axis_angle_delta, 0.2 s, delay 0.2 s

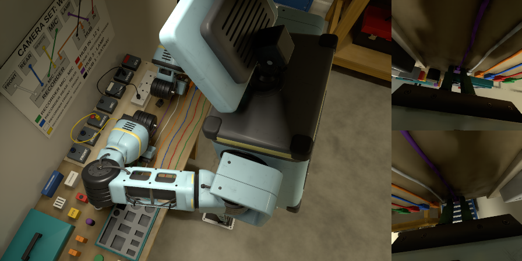R 376 -209 16, 0 -71 -71, 100 -1 0, 17. L 375 228 16, -2 70 -71, -100 -3 0, 17. Base. Camera 74 460 1113, 13 -40 -91, -93 -36 3

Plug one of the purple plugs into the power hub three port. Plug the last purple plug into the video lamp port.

right position: 0.0 0.1 0.2; gripper: 0.0
left position: 0.0 0.0 0.2; rotation: -0.81 0.56 -0.17 0.1; gripper: 0.0
base: 0.0 0.0 0.0
